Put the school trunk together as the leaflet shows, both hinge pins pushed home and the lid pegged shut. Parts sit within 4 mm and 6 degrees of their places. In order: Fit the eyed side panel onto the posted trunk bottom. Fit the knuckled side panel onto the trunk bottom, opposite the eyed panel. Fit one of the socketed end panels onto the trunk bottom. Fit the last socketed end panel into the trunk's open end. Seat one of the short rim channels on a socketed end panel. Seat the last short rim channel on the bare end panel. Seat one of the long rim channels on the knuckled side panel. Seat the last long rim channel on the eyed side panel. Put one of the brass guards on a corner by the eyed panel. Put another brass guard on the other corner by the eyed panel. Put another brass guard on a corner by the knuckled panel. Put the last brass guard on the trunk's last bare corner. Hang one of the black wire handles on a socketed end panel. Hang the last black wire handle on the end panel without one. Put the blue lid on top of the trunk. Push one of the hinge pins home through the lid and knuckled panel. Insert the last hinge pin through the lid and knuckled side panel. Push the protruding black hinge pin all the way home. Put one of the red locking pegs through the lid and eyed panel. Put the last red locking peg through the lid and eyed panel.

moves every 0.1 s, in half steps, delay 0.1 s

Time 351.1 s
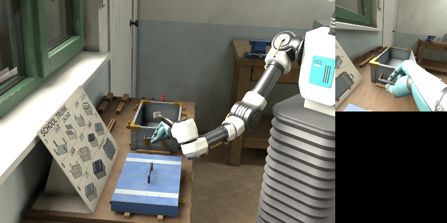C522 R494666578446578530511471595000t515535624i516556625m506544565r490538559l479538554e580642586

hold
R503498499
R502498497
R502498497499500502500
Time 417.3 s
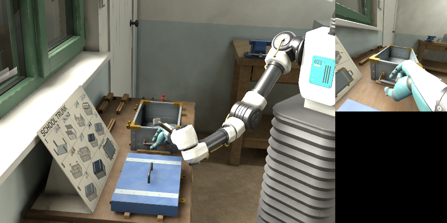C522 R493671577445578532511469595016t515526624i515568625m506544573r490540565l479539559e580641586

R503486499m500499501r500501501
R503466499
R503454499m500500501r500500501
R503454499
R503466499
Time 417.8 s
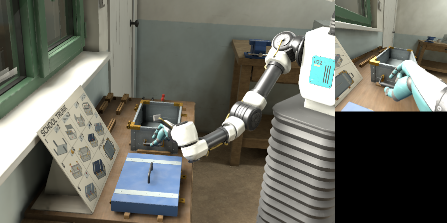C522 R493666577445578531511470595015t515526624i515568625m506543574r490540566l478539559e580641586

R503478499
R502488501
hold
hold
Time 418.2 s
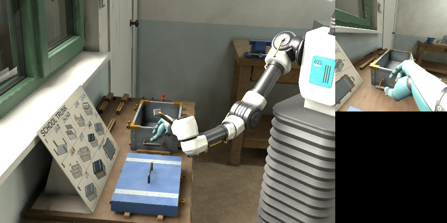C522 R494662577445578532511469595015t515526624i515568625m506544574r490540566l478539559e580641586

R503496499
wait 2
R503472499
R502448501
R502438501500500500500
R503452502
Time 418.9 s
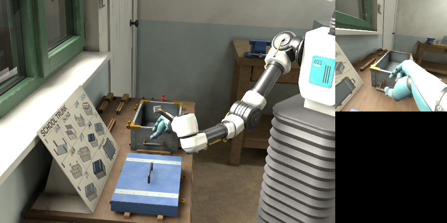C522 R493656577445578532511470595015t515526624i515568625m506544574r490540566l478539559e579640585

R503472499
R503486499
hold
hold
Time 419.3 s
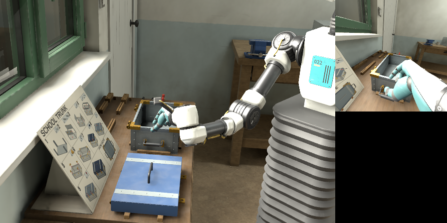C522 R493652577446578532511469595015t515526624i515568625m506544574r490540566l478539559e578639585

hold
Rt500496501i501505502m500500504
Rt500485502i500518502m499504521
Rt500472501i505529501m498526543
Rt500468498i505529498m499552545
Rt500476497i508518497m500553528
